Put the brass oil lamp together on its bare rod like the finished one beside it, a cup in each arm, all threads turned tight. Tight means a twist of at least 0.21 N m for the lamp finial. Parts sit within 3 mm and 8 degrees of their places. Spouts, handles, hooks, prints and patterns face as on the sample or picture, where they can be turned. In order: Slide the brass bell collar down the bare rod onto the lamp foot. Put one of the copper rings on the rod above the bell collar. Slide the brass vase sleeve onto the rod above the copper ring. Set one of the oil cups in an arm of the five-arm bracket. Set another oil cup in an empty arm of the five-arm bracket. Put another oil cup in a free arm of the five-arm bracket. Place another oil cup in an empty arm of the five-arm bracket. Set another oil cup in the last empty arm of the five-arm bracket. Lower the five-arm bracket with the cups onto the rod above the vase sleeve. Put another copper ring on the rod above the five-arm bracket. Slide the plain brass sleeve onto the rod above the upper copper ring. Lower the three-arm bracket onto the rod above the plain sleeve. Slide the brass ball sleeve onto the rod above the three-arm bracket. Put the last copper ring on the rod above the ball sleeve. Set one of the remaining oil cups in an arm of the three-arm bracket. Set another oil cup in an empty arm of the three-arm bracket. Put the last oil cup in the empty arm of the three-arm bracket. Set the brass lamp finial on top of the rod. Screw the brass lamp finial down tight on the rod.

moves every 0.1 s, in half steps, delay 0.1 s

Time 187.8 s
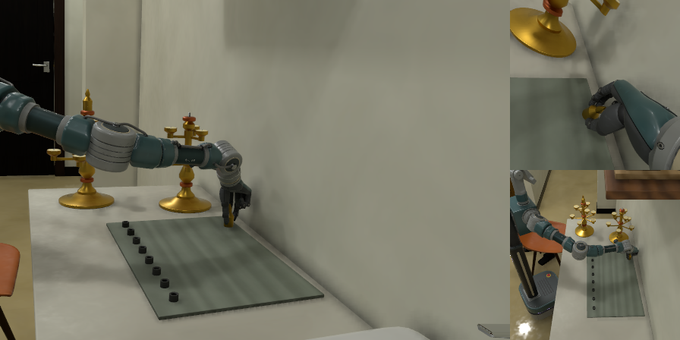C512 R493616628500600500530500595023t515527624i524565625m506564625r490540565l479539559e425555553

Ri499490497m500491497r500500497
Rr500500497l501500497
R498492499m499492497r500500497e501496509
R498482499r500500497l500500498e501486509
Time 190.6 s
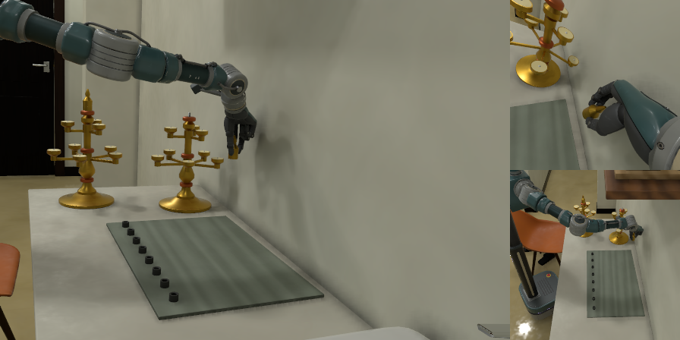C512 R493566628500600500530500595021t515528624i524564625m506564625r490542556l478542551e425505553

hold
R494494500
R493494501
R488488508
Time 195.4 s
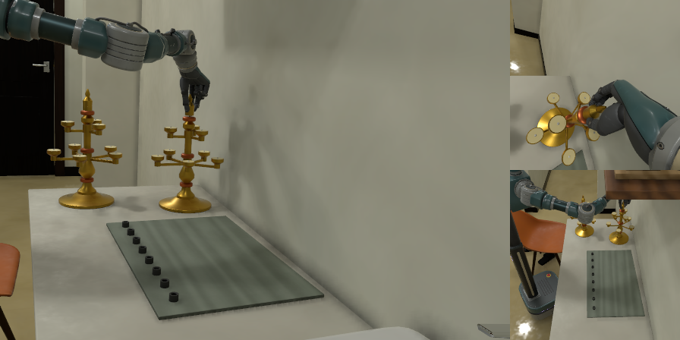C512 R455544679499600500542500591022t513528624i524564625m507564625r490543556l478542551e425500576

R496492498500592500500
R496494498500598500500
R496494498497600501500
R496494500497600501500e473496586
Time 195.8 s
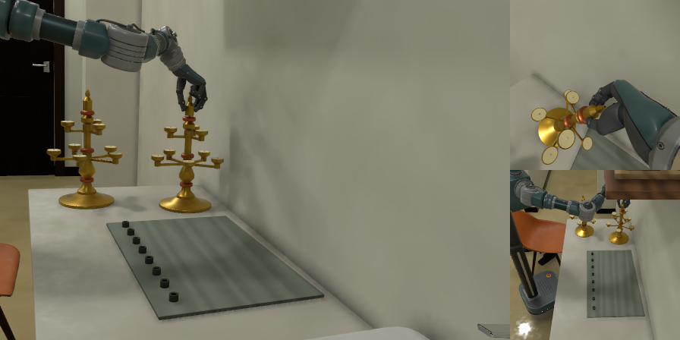C512 R455544679499600501594501534022t516528625i523565626m506564625r490543556l478542551e423501586

R496494500497600501500
R496494498497600501500
R496496498497602501500
R494496498497596501500
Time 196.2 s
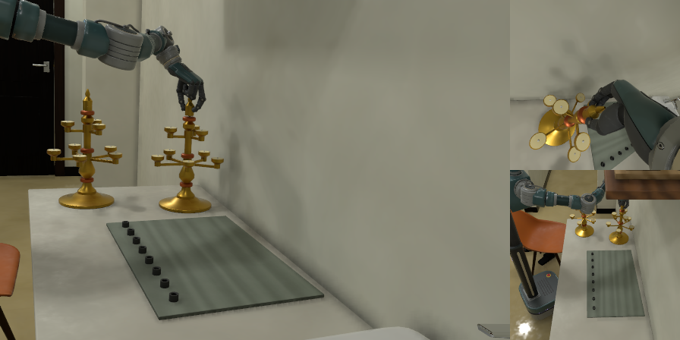C512 R455544679500600502592501462022t515527625i523564625m506563625r490543556l478542551e414501606

R494496498497578503500
R494496498497556503500
R493496497497530501500
hold
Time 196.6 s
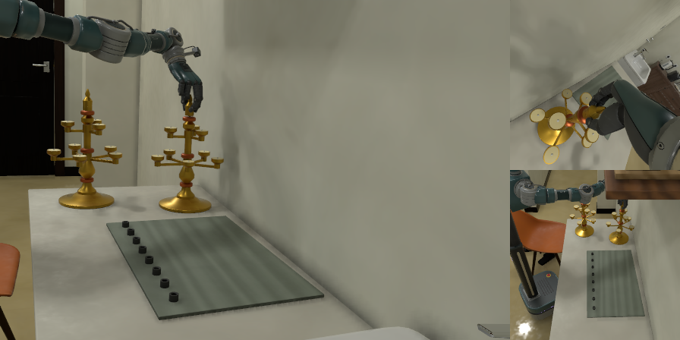C512 R455544679500600500568500427022t515527625i523564626m506563625r490543556l478542551e404497620

hold
R494496498500498500500t502512497i499494498m500496499
R494498498500492500500t500504499i500498499m500499499
R496496498502476501500t500499500i500501500m500501500e523504475
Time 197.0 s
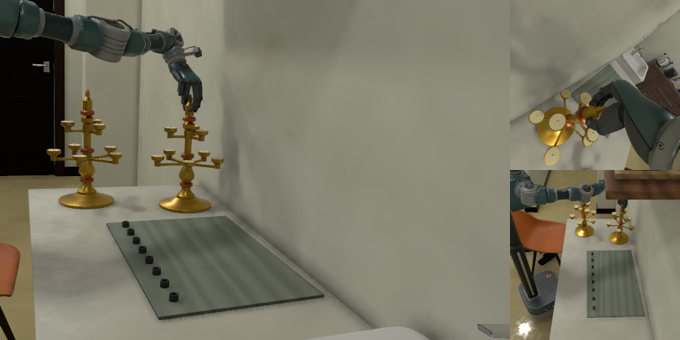C512 R455544679500600500570500429023t515527625i523565625m506564625r490543556l478542551e405497619

R496496498502456501500t500498500i500501500m500501500
R496498498500432500500t500498500i500501500m500502500
R496498498500414500500t500498500i500502500m500502500
R496498498500404500500t500495500i500506500m500506500r500499502l500499501e551508409
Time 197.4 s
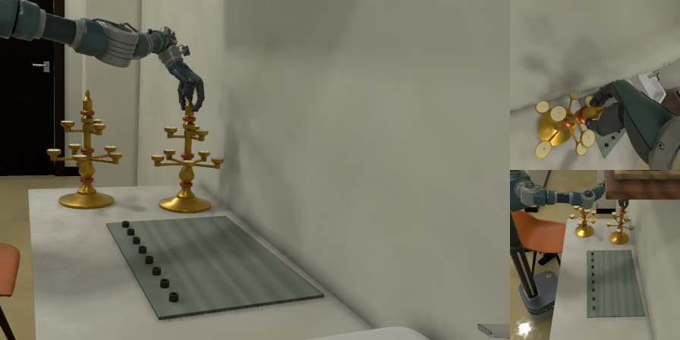C512 R455544679499600500595501469027t515524625i523567626m506566625r490543556l478542551e415501604

R496496498501402498500m500506500l500498504
R496498500503404499500t500497500r500498506l501497504
R496498500502404501500r500499504l501499505
R496498500500402500500t500501500i501500500e521494433
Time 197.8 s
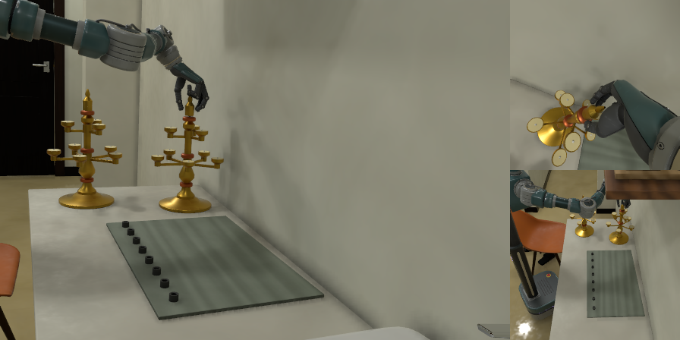C512 R455544679500600500592500540037t515520625i523572626m506572625r490541561l479539555e423501586

R496498500502404501500r500500502l500500503
R497496501502408501500l500499502
R498496499502414501500r500500502l500500502e505494478
R498498499502416501500r500500502
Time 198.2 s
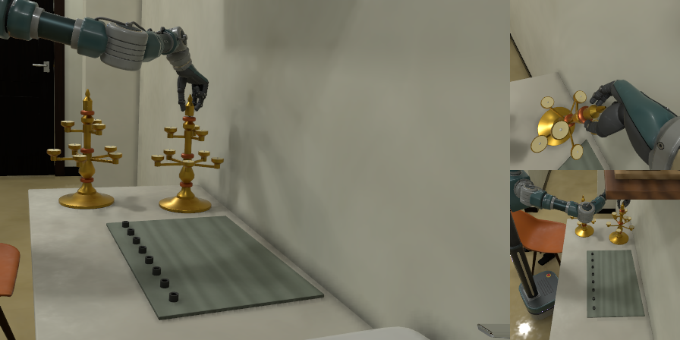C512 R454544679499600499544501590036t515521625i524572626m506572625r490541563l478539558e425500577

R498498499503416499500r500500502
R496498498503414499500
R496498498500412500500r500500501
R496498500500416500500
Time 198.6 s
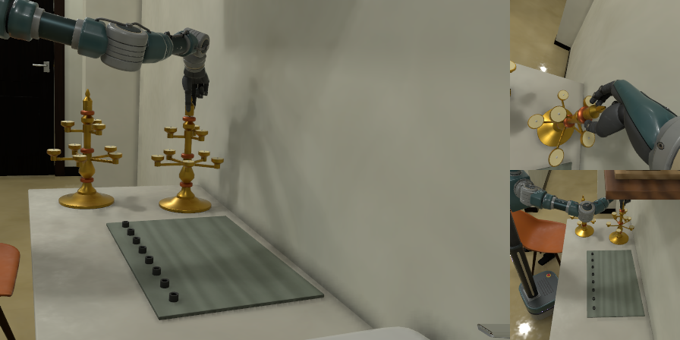C512 R455543679499600500482500598036t515521625i524572626m506572625r490541565l478539559e424500584

R494498500503430499500
R494498498501450498500
R495498496500474500500
hold
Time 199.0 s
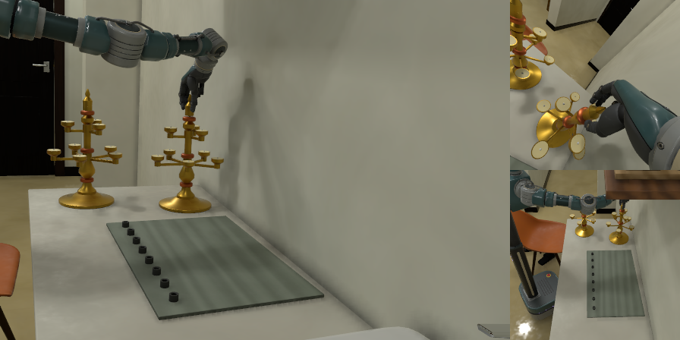C512 R454543679499600501447499585036t515521625i524572626m506572625r490541566l478539559e420498597

hold
hold
R496498498499504497500t500505500i500495500m500496500
R496500500499506497500t500507500i500494500m500495500
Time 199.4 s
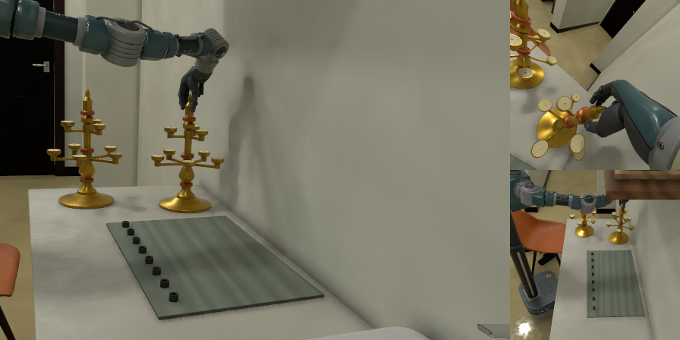C512 R454543679499600500447499585034t515522625i524571626m506572625r490541566l478539559e420498596

R496500498500508500500i500494500m500495500
R496500498500508500500t500506500i500494500m500495500
R496500498500506500500t500500499i500494500m500495500
R496500498500510500500i500499499m500497499
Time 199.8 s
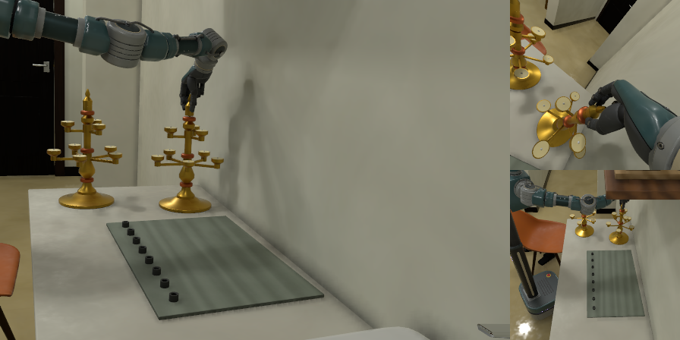C512 R455543679499600500452499588024t515526625i524565626m506566626r490541566l478539559e420499595

R496500498500528500500t500509498i499496499
R499500497500548500500t501516496i499495498m500496498r500500497l501500498e519508445
R497498497500566500500t502521495i498492498m500494498
R496498500500578500500t502518495l501500497
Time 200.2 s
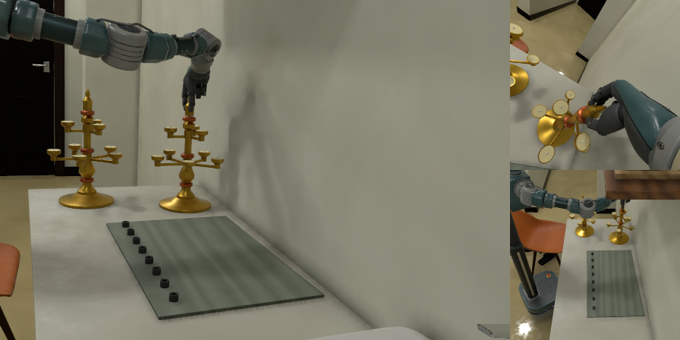C512 R455544679499600500483500599022t515529624i524565626m506566625r490541563l479539558e424500584

R497498501500582500500i498490497m500493497r500500497
R497498501502582501500t502514496i499491497l500500498
R497498501502582501500t503516495i498490497r500500497l500500498
R497498501499588502500r499500497l500500498
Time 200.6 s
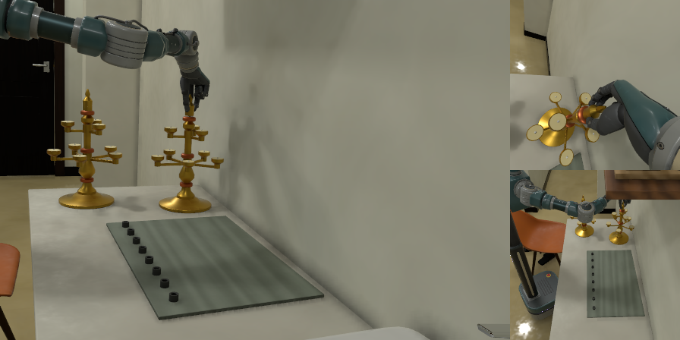C512 R455544679499600501542500591022t514528624i524564625m506565625r491540560l479540555e426499576

R497498501499594502500l500501498
R498496499500598500500t503515496i499492498m500494498r500501497l500501498
R500498500500604500500t503517496i499491498r500501498l500501498
R500498500497610501500t503517495l500501498
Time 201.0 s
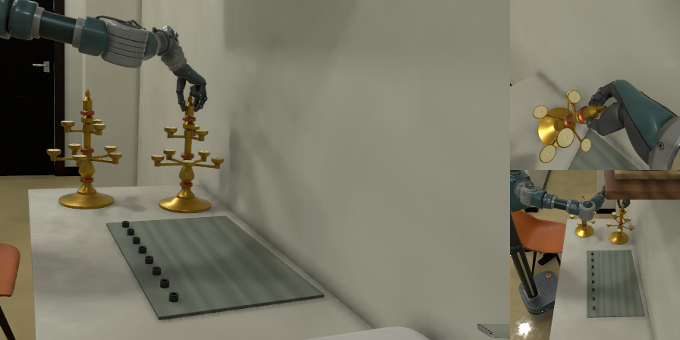C512 R455544679499600501592500540022t515528624i524564626m506565625r490541557l478541552e424500585

R498498499497612501500r500501499
R499498497497608501500l500501499
R499498497497602501500e444486602
R499498497497596501500t504518495r499501499
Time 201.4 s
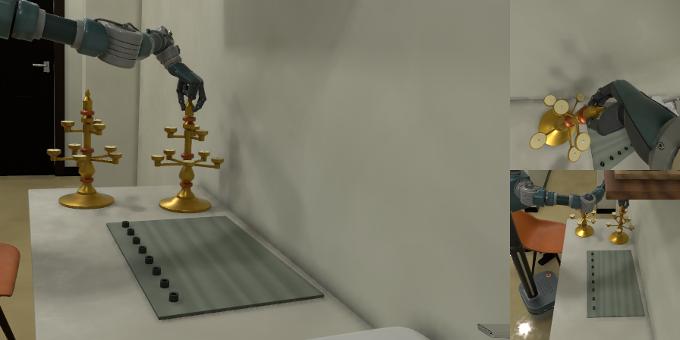C512 R455544680499600501593501462022t514527624i524563626m506565625r490542556l478542551e414499606

R497500497498580499500
R495500496500558500500
R495500496499532502500
hold
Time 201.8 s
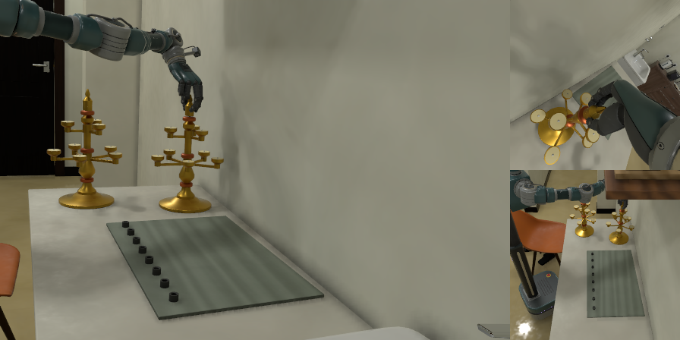C512 R455544679500600501568501426022t514528624i524563626m506565625r489543556l478542551e404495621

Rt505513497i498495498m500496499
hold
Rt504510498i499496499m500497499
R497500497500496500500t500503500i500498500m500499500
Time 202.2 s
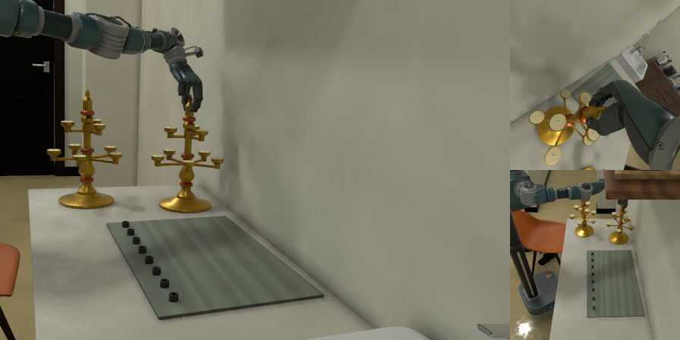C512 R455544679499600500567501426022t515527625i524564626m506565625r489543556l478542551e403495621

R497500497500490500500t499500500i501500500m500501500
R497500497500474500500t499499500i500501500m500502500
R497500497500454500500t499499500i500502500m500503500
R497498497503430499500t499498500i500503500m500503500e557516420
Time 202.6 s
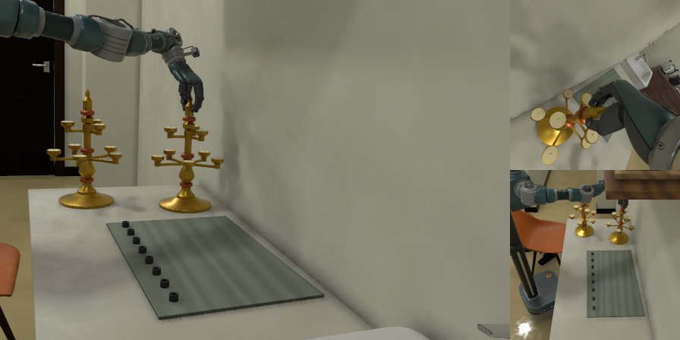C512 R455544679499600500580501441026t515525625i524565626m506567625r489543556l478542551e409498614

R497498497503412499500t499495499i500508500m500506500r500499502l500499501
R495498496501404498500t500495499m500504500r500499504l500498504
R494498500500402500500m500503500l501497504
R495496502500400500500t501500500r500499506l501499505e535498417
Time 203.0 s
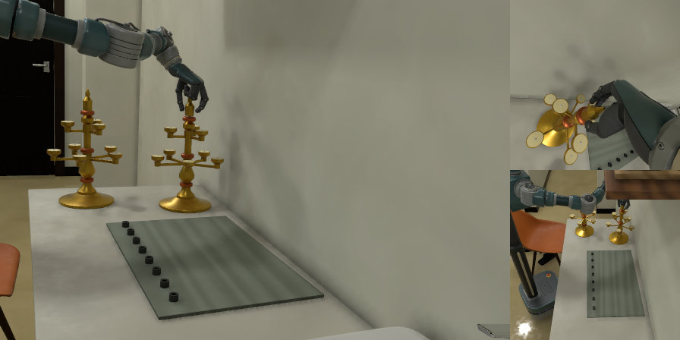C512 R455544679499600500600501505038t514520624i524572626m506572625r490541559l478540554e421500594

R495498502503400499500
R496496500503402499500r500500503l500500503
R496496500502404501500t500501500r500500502
R497496501502408501500r500500502l500500502e508492464
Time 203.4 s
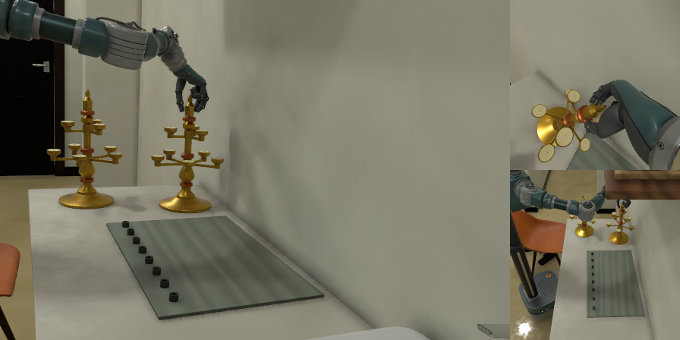C512 R455544679499600500570501571037t515521624i524573626m506572625r490541564l478539558e425500579

R497498501503412499500l501500501
R497496501503416499500r500500502l501500501
R498500499502418501500
R497498501502416501500
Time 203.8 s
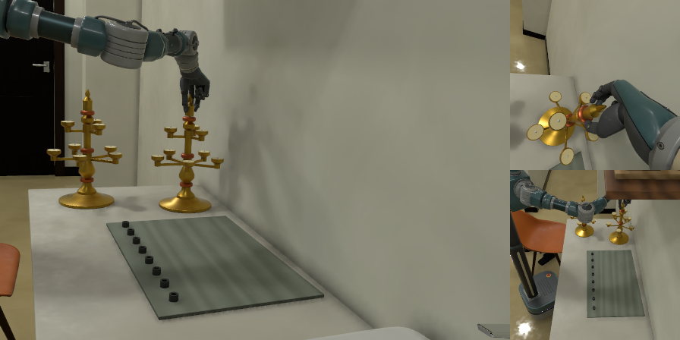C512 R455544679499600500514500599037t515521624i524573626m506572625r490541566l479539559e425500578

R496498500501414498500
R494498498501416498500
R494498498501430498500i499499500
R494498498501450498500
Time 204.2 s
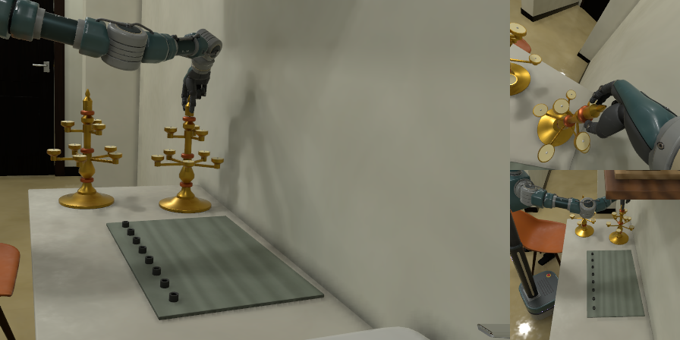C512 R455544679499600500456500590037t515521624i524573626m506572625r490541566l479539559e421499592

R494498498500474500500
R495498496500492500500
hold
hold
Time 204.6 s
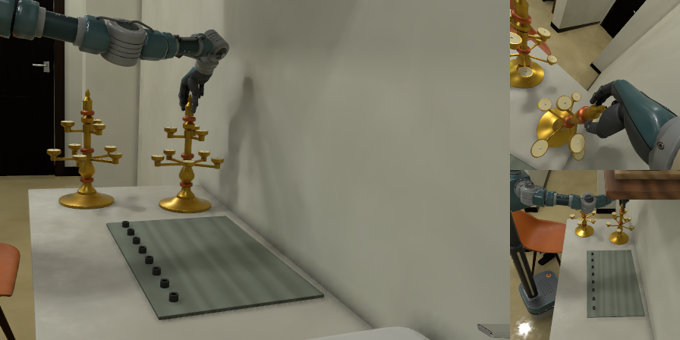C512 R455544679499600501446499584036t515521624i523572626m506572625r490541566l479539559e420498597

hold
R496498500500504500500t500501500i500497500m500499500
R493498501500506500500t500505500i500494500m500495500
R494498500500506500500i500493500
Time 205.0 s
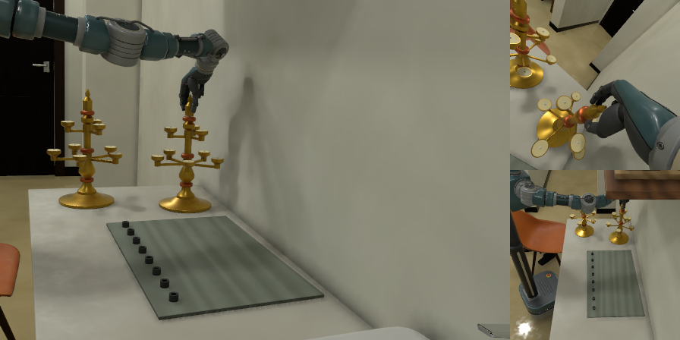C512 R455544679499600500448499586033t515522624i523569626m506571625r490541566l479539559e420498596

R496498500501506498500t500505500i500493500m500495500
R496498500501508498500t500504500i500493499m500495500
R494498498500512500500t500499500i500498499m500495500
R496500498500528500500m500495500e513504469
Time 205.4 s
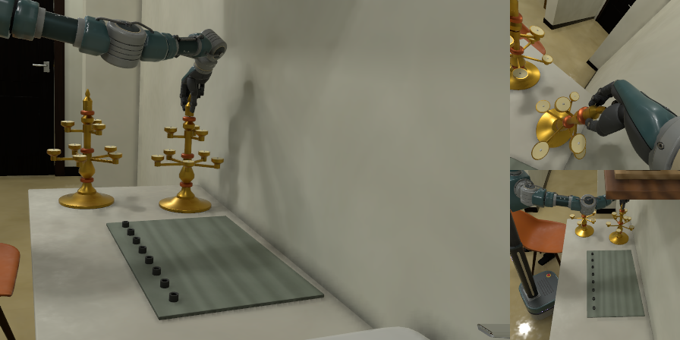C512 R455544680499600501454499589025t515525625i524563626m506565626r490541566l479539559e421499593

R496498498500546500500t501505499i500496499m500499499
R497496497500564500500t501513498i499494499m500498499r500500498l500500499
R496496498500578500500t502518496i499491498m499495497r500500497l501500497
R497496501500584500500m499492496
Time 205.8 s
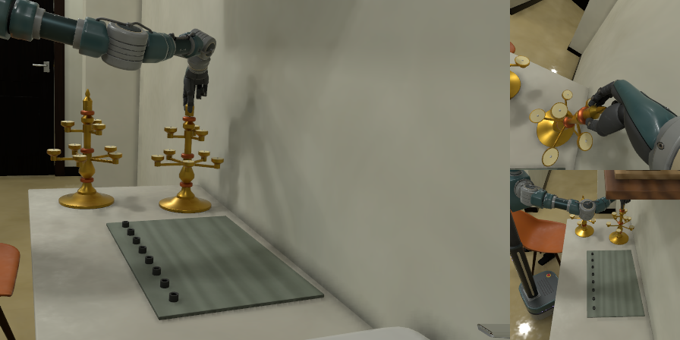C512 R455544679500600500489500599023t515527624i524563626m507565626r490541565l478539559e424500584

R497498501502584501500t502516496i498489497m500491497r500500497l501501497
R497496501501582503500m500491497r500500497
R497496501499586502500m500492497l500500498
R497498501499592502500r500500497l500500498
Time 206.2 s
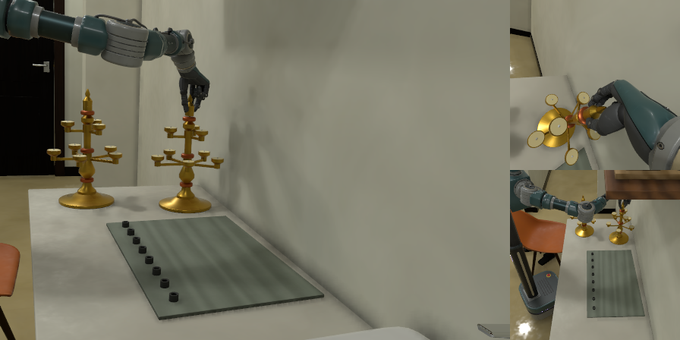C512 R455544680499600500556501583021t514527625i524562626m506564625r490541561l479540555e426498577

R496498498500598500500
R496498498500606500500t503517495r500501497l500501498
R498498499497610501500e472498588
R496498498497612501500
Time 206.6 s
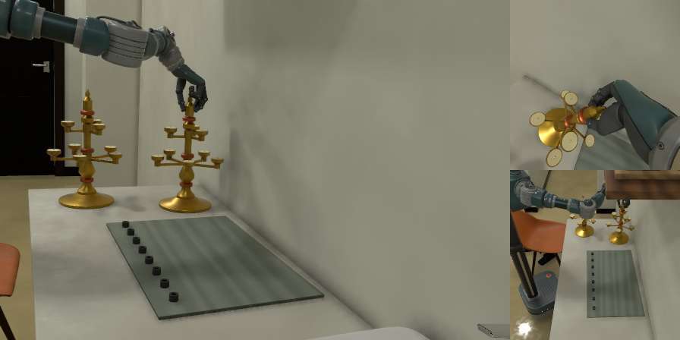C512 R455544680499600501598501520021t514527625i524562626m506564625r490541558l478541553e422499590

R496498498497608501500r500501498l500501498
R496498498497602501500
R494498498497594501500
R494498498499578502500
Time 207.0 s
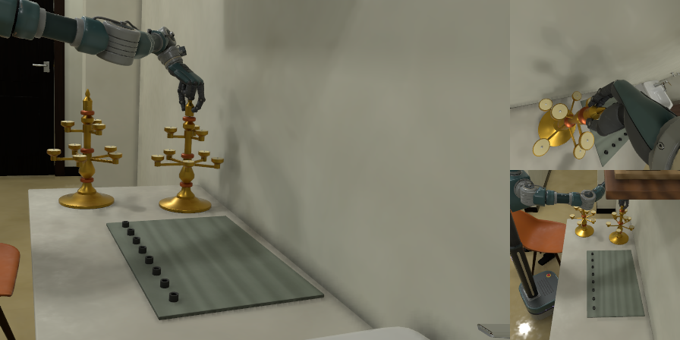C512 R455544680500600501585500447021t514527624i524562626m506564625r490542556l478542551e411498611

R494500498499558502500
R493500497499532502500
hold
hold
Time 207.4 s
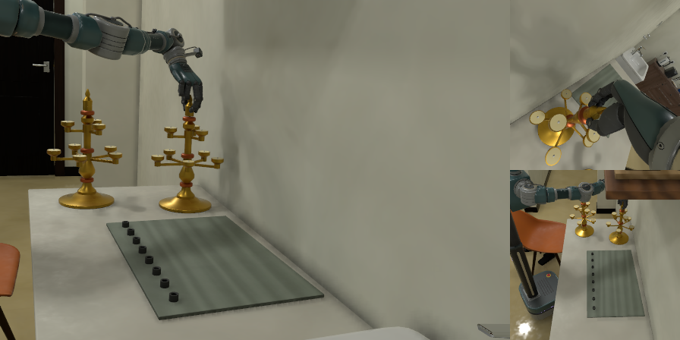C512 R455544679500600501568501426021t514527624i524562626m506564625r490542556l478542551e404495621

hold
hold
Rt504517495r500501499
R490500498
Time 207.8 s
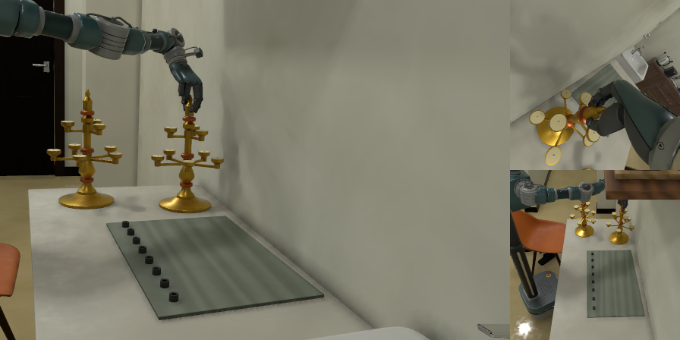C512 R455544679499600501568501426021t514527624i524562626m506564625r490542556l478542551e404495621

hold
hold
Rt502516496
R493500497500498500500t501508499i499495499m500496499
R493500497500492500500t500499500i499500500m500500501
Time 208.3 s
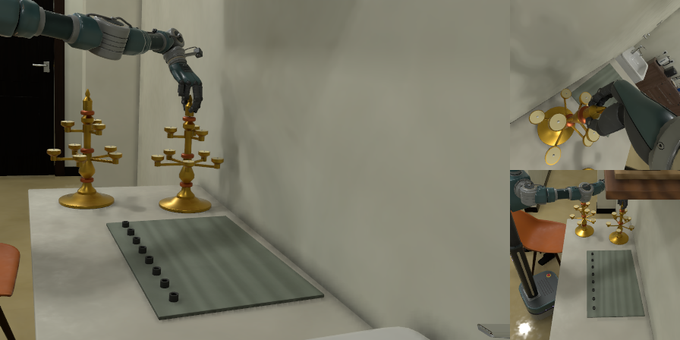C512 R455544679500600500568501427021t516527624i524563626m506564625r490543556l478542551e404496620

R494500500500476500500i500501500m500501500e522504474
R494500500500456500500t500498500i500501500m500502500
R496498498502432501500t500498499i500501499m500502499
R496498498502412501500t500496500i500502499m500503499
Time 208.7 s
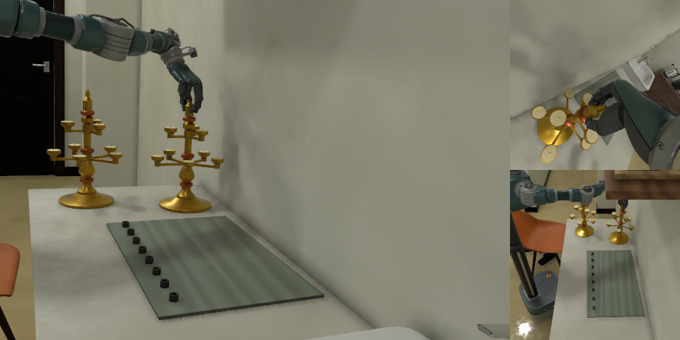C512 R455544680500600500584500445026t516526625i525566627m506567626r490543556l478542551e413498610

R496498498500404500500t499495500i499508499m500506499r500499502l500499501e552504411
R496496500501404498500t499497500r500498506l501498506
R496496500503404499500i500504500m500503500r500499504l500499504
R496498498502402501500r500499507l500499503
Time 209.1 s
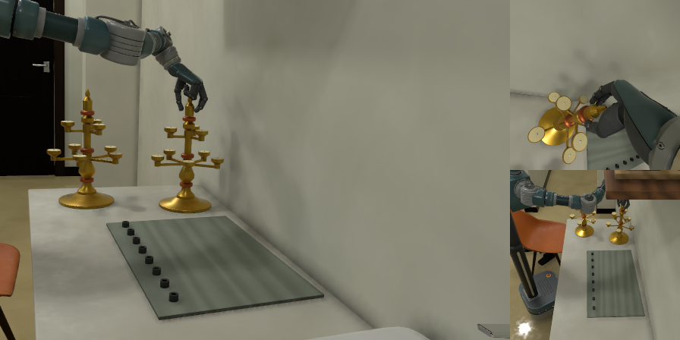C512 R454544680500600500599500514037t515521624i524573625m506573625r490541559l478540554e422499590

R498498499500402500500i500499500l501498503e520498430
R498498499503404499500r500499505
R496498500503410499500
R496498498502414501500l500500501e506492476
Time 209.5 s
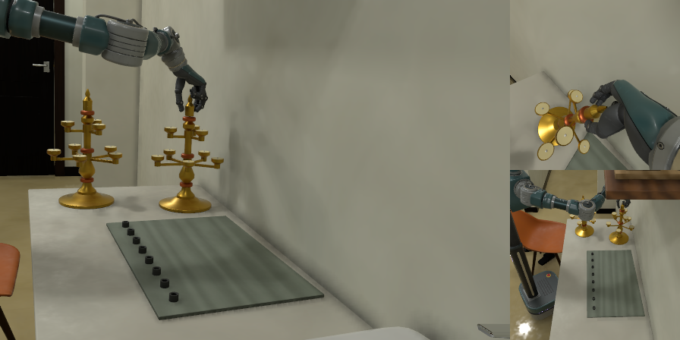C512 R454544679500600500565500576037t515521624i524573625m506573625r490540565l479538558e426499577

R498498499502416501500
R500496500503418499500l500501501
R498498499500418500500
R498498499500414500500l500501501
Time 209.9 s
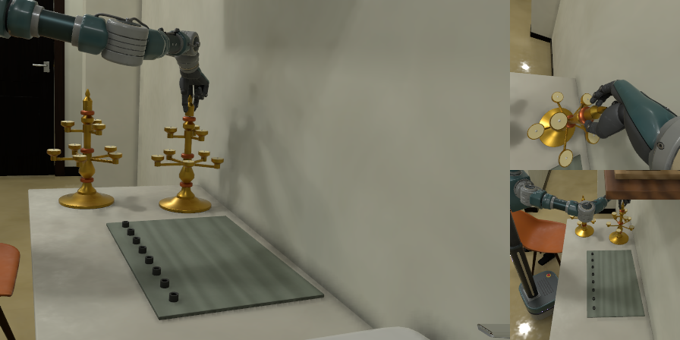C512 R454544679499600500516500599037t515521624i524573625m506573625r490540566l479538558e426498578

R494500498501416498500
R494500498503430499500
R494498498501448498500
R494498498500470500500
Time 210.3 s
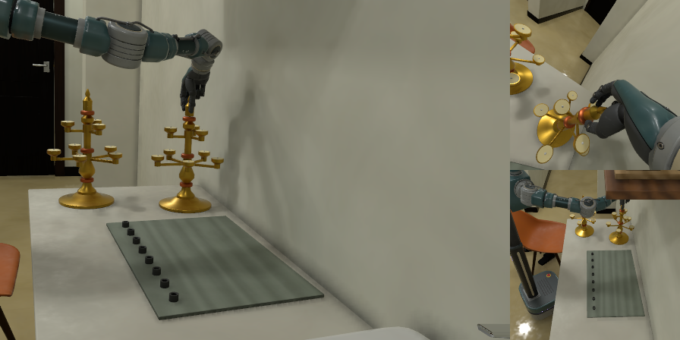C512 R454544680499600501454499589037t515521624i524573625m506573625r490540566l479539559e421498594

hold
hold
hold
hold
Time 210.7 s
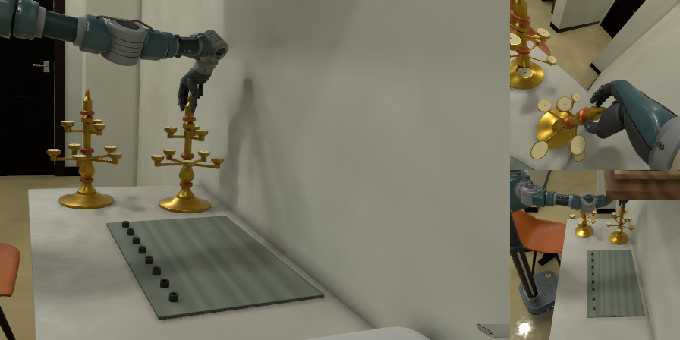C512 R454544679499600501447499584037t515521624i524573625m506573625r490540566l479539559e420497597

hold
R496498498
hold
R496496498
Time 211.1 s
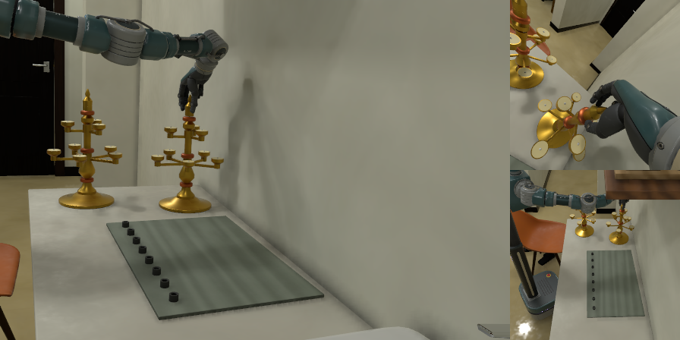C512 R454544679499600500447499585037t515521624i524573625m506573625r490540566l479539559e420497597

hold
hold
R494500498501504498500t500503500i500496500m500498500
R494500498501506498500t500504500i500495500m500496500
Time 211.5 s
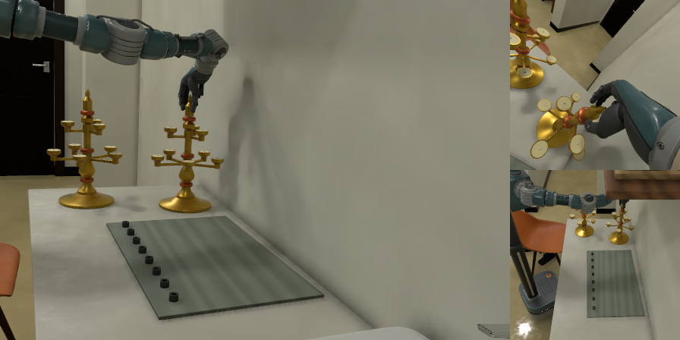C512 R454544680499600500447499585037t515521624i524573625m506573625r490540566l479539559e420497597

R497498497500506500500t500504500i500495500
R497498497500506500500t500504500i500495500m500496500
R496498498500508500500i500495500m500496500
R496498498500512500500t500499500i500494500m500496500
